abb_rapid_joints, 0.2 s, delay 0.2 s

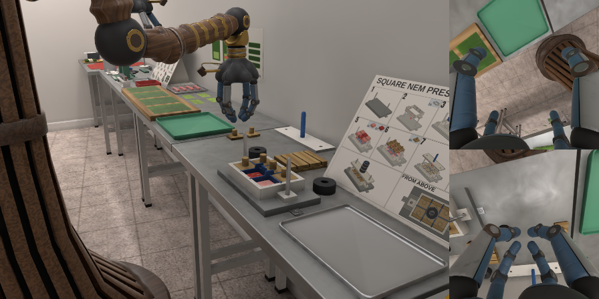R joints 48 2 -60 98 1 -101 -7, 538 -168 119, -1 -2 -100, 94 33 -2, 28, tips 0 -24 179, 24 0 179, 0 24 179, -23 0 179. L joints 80 53 -111 136 50 -104 148, 425 252 325, 0 0 -100, 0 -100 0, 195, tips 0 110 179, 110 0 179, 0 -110 179, -110 0 179. Torso joints 592. Base. Camera -236 -1057 424, 59 73 -34, 77 -63 -2
T_ROB_R: MoveAbsJ [48.1,2.5,-59.7,98.5,1.2,-100.6,-7.4], vmax, fine, tool0;
T_ROB_R: g_MoveTo 28.2;
T_ROB_R: Set_thumb [0.0,-23.8,179.1];
T_ROB_R: Set_index [23.7,0.0,179.1];
T_ROB_R: Set_middle [0.0,24.0,179.3];
T_ROB_R: Set_ring [-23.5,0.2,178.8];
T_ROB_L: MoveAbsJ [80.3,53.0,-110.8,135.9,50.1,-103.5,147.7], vmax, fine, tool0;
T_ROB_L: g_MoveTo 195.4;
T_ROB_L: Set_thumb [0.0,109.8,178.8];
T_ROB_L: Set_index [109.8,0.0,178.8];
T_ROB_L: Set_middle [0.0,-109.8,178.8];
T_ROB_L: Set_ring [-109.8,0.0,178.8];
Set_torso [591.5];
Set_base [0.0,0.0,0.0];

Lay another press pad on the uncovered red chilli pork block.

T_ROB_R: MoveAbsJ [32.7,17.6,-63.9,83.5,15.8,-91.6,4.1], vmax, fine, tool0;
T_ROB_R: g_MoveTo 28.3;
T_ROB_R: Set_thumb [0.0,-24.5,179.1];
T_ROB_R: Set_index [24.0,0.0,179.2];
T_ROB_R: Set_middle [0.0,24.4,179.4];
T_ROB_R: Set_ring [-23.3,0.2,178.8];
T_ROB_L: MoveAbsJ [80.4,53.0,-110.9,135.9,50.1,-103.5,147.7], vmax, fine, tool0;
Set_base [-0.1,-0.1,0.0];
